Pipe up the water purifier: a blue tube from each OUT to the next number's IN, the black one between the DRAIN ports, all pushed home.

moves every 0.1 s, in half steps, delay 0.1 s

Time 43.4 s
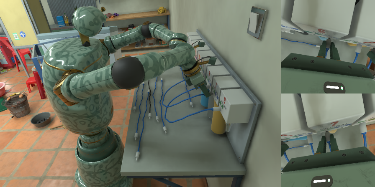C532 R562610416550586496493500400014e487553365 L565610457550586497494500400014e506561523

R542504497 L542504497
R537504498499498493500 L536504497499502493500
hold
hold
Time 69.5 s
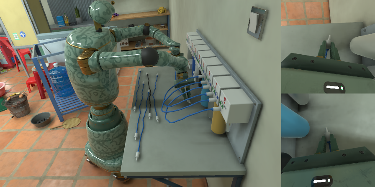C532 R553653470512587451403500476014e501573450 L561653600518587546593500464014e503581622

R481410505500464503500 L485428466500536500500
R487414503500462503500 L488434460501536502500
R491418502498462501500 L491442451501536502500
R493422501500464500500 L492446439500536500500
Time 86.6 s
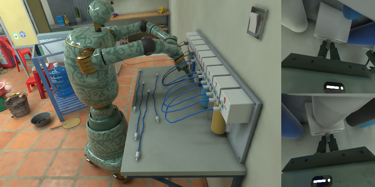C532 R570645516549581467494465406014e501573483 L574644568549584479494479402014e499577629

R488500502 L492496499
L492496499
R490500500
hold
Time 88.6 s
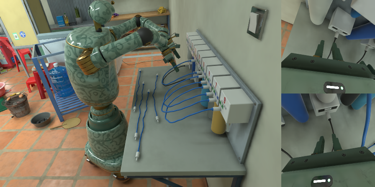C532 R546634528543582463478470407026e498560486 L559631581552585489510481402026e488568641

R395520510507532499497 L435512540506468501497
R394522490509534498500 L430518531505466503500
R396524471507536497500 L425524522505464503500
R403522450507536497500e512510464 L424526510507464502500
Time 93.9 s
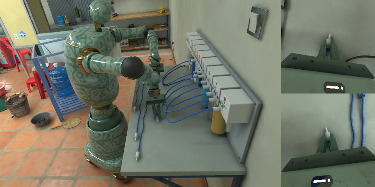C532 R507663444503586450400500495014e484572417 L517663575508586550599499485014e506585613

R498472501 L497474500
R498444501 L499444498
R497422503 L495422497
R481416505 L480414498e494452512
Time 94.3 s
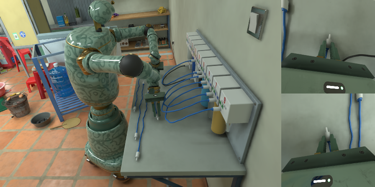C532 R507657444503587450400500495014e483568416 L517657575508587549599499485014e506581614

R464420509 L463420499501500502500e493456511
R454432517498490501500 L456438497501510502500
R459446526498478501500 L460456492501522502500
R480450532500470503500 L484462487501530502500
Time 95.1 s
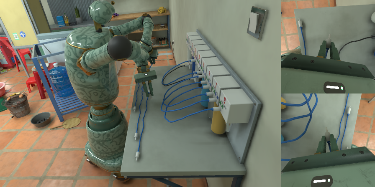C532 R499630452515587452404500471014e475549417 L510634571520587546592500461014e504562614

R537448537500464500500 L538458477500536500500
R543448537500464500500 L542458476499538498500
R546450537500464500500 L545458476497538500500
R550452537500466500500 L550460475500536500500
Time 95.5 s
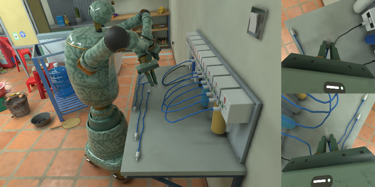C532 R507619460527587457415500447014e473542420 L518625567531586540578500438014e501555614

R556454537502464499500 L553460473500536500500
R560462536502464499500 L554462472499536498500
R560466536500464500500 L555464473499536498500
R562474535500464500500 L554468474500536500500e500502503
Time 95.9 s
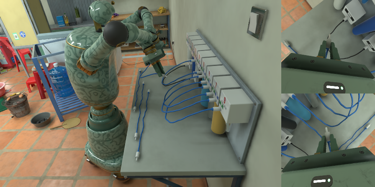C532 R520608469538587468435500424014e473538423 L530615560541587528556500417014e499550614

R565480535502464499500 L554472474500536500500e501506507
R566486534502464499500 L555476476499536498500
R568494533500464500500 L555478476499536498500
R569500531500464500500 L554480474499536498500
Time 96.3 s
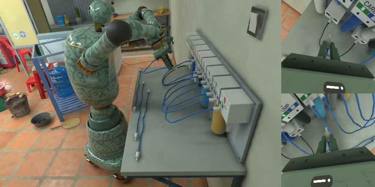C532 R532604476544587477455500411014e476539426 L541610555547587518535500406014e499551615

R569504531502464499500 L554482474500538500500
R565504530502466499500 L548484477500534500500
R557504526502470499500 L545484479499530498500
R541504518500478497500 L531488485499522498500
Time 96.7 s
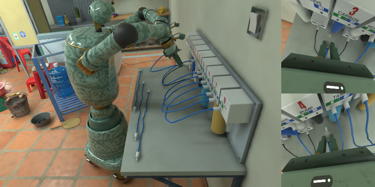C532 R548604483549587491482500402014e482543429 L554605550550587503506500400014e500552615

R526502513500486497500 L518492491500514500500
R511500504500494500500 L506496495500508500500
L502498499
R498500501
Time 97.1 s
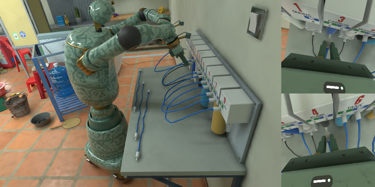C532 R555604486550587497494500400014e484545431 L559604547550587497494500400014e501553614

hold
L499500498
R500502510 L498502488
R505506525 L501506476
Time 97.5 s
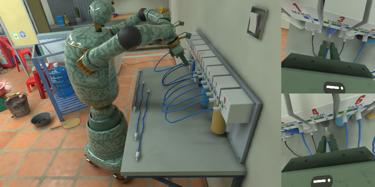C532 R555604486550587497494500400014e484545431 L559604547550587497493500400014e501554614

R513512541 L507512458
R520516550 L514520447
R529520536 L521524460
R533522515 L529522482
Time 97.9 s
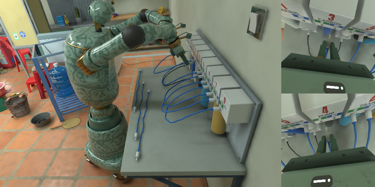C532 R558607494549587496494500400014e489546438 L561606539550587497494500400014e504555606

R528514500 L529512494
R524504498500500497500 L524504498499500498500
R524500498 L526500500
R526500500500500497500 L527500499500500497500
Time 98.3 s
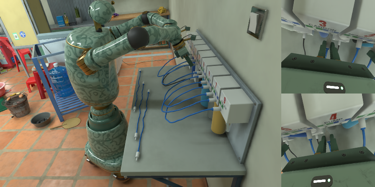C532 R564610496550587497494500400014e492550442 L567610537550587497494500400014e506558602

R530500499499500496500 L529502497499500496500
R536502499501498494500 L533504496498500494500
R538502500499498493500 L536504497499502493500
R543504499501498492500 L542504497499502493500
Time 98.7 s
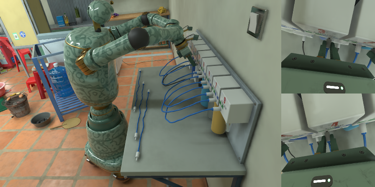C532 R567610495550586496493499400014e494552444 L570610537551586497494500400014e506559599

L536504497
hold
R536504499
R533504499 L532504498
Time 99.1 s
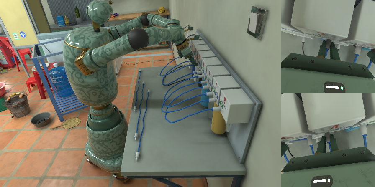C532 R569610495551586496493500400014e494552445 L572610536551586497494500400014e507560598

R524502501501498494500 L522502498498502494500
R513500500500498497500 L512500498499502496500
R501498502500498500500 L500498500499502498500
R493498501501500502500 L492498499500502500500
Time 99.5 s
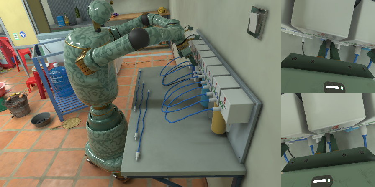C532 R569610495550586496493499400014e494552445 L572610536551586497494500400014e507560599

R491498502 L490496500
hold
L492496499500500503500
hold
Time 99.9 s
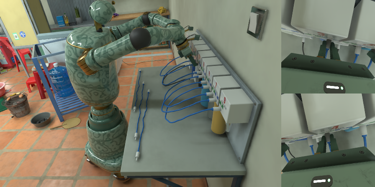C532 R569610495550586497493500400014e493551444 L572610537551586497494500400014e506559600

hold
R491498502500500500512 L490498500500500500512
hold
hold
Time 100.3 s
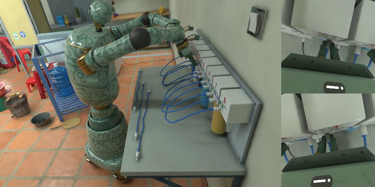C532 R569610495550586497493500400014e493551444 L572610536550586497494500400014e506559600

R497498500
hold
hold
R497496500 L497496500
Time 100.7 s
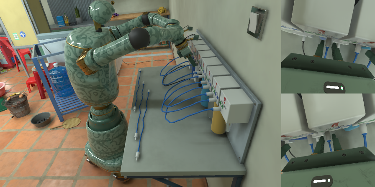C532 R568610495550586497493500400026e493551444 L570610536550586497494500400026e506559600

R493486501 L493486501
R486476501 L486476501
R470456498 L471456506
R455444495 L455442511
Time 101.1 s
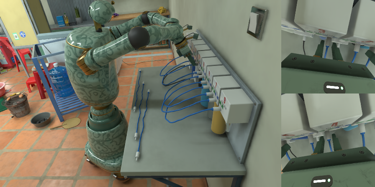C532 R567609495550586497493500400026e492549443 L570608537550586497494500400026e505557601

R437448486 L438450519
R431466481 L432468527
R445482483 L446482526
R466490489 L465490518
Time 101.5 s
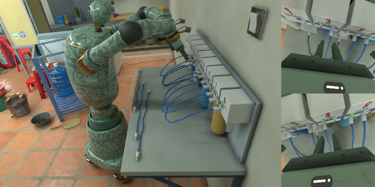C532 R556599494551586497494500400026e485542436 L559599540551586497494500400026e501550608

R483496495 L483498508
L494500502
hold
hold
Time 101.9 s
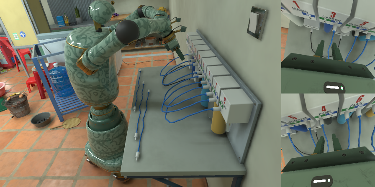C532 R550597492550586497494500400026e483540434 L553597543550586497494500400026e499548612

B498497500
B493490500
R497498497 B487480499
B481470499
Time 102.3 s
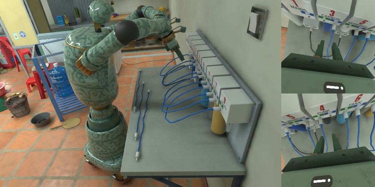C532 R549597491550586496494499400026e482540432 L552597542550587497494500400026e498548610

B477464498
B475463499
B477465499
B481471499
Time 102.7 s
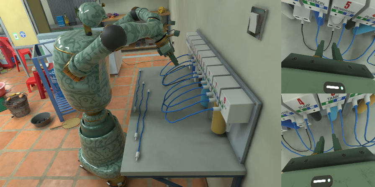C532 R537597474550586496493500400026e471540418 L540597525550586497493500400026e488548596

B487479499
B494490499
hold
hold
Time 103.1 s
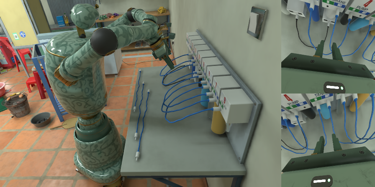C532 R532597466550586496493500400026e464540409 L535597517550586497493500400026e482548587

hold
hold
hold
hold
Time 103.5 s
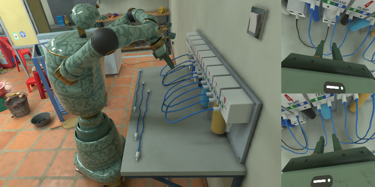C532 R532597466550586496493500400026e464540409 L535597518550586496493500400026e482548587

R494504492500504500500 L494504502500496500500
R484510480500512500500 L486508501500490500500
R470520463500520500500 L473518499500480500500
R460530447500530500500 L464526501500472500500
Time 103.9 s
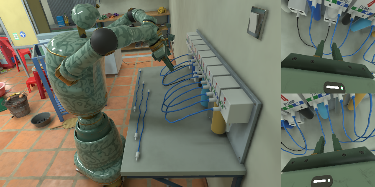C532 R531598465550586494489500401026e464540408 L534598518550586498497500400026e482548587

R454536437500536500500 L459532500502468499500
R450538435500538500500 L456534500500466500500
R449538433500538500500 L454536501500464500500
R447540432498538501497 L456538502500464500497
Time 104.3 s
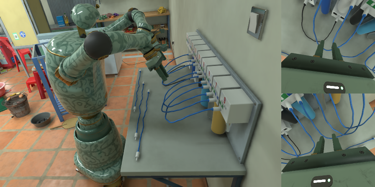C532 R520607450547586481462500408026e460541401 L525606518549586511523499403026e483548582

R449540431498538501500 L457538501501466502497
R449542431498540501500 L457538501501464502500
R450542432500540500500 L459538500500464500500
R450542432500538500500 L459540500500464500500
